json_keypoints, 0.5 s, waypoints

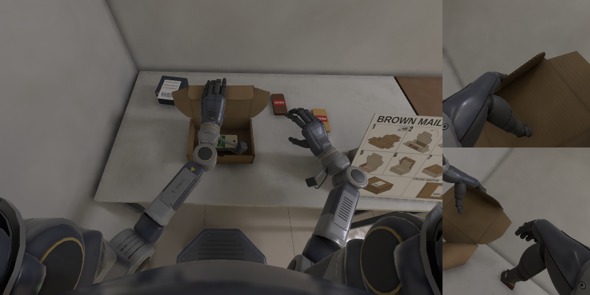R 491 -237 137, 73 41 -54, 47 27 84, 83, tips 15 -2 124, 21 96 126, 4 96 125, -12 97 122, -28 97 106. L 575 4 179, 85 -10 -52, -52 6 -85, 96, tips 15 6 124, 21 -113 121, 4 -104 125, -13 -104 121, -28 -106 101. Base. Head 0 60. Camera 97 0 682, 50 0 -87, 1 -100 0
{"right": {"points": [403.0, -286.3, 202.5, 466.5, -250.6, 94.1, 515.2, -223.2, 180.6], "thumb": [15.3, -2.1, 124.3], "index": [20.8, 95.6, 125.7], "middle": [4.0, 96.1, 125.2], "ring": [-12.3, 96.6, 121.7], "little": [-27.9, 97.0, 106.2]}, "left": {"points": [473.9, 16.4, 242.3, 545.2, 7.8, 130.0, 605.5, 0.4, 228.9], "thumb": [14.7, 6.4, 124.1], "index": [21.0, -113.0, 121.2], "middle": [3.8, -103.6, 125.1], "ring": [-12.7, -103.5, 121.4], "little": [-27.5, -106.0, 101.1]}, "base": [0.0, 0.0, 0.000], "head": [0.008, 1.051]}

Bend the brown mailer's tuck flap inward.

{"right": {"points": [403.7, -285.7, 202.1, 467.1, -250.0, 93.6, 515.9, -222.5, 180.1], "thumb": [15.5, -2.4, 124.3], "index": [20.8, 95.7, 125.7], "middle": [4.0, 96.3, 125.2], "ring": [-12.4, 96.5, 121.7], "little": [-27.9, 96.9, 106.3]}, "left": {"points": [481.3, 13.2, 278.4, 519.5, 8.6, 155.8, 591.2, -0.7, 213.1], "thumb": [15.6, -16.5, 125.8], "index": [20.5, -96.1, 127.0], "middle": [3.9, -94.9, 125.1], "ring": [-12.6, -98.5, 121.4], "little": [-27.8, -103.5, 102.7]}, "base": [-0.4, 0.2, 0.001], "head": [0.010, 1.050]}
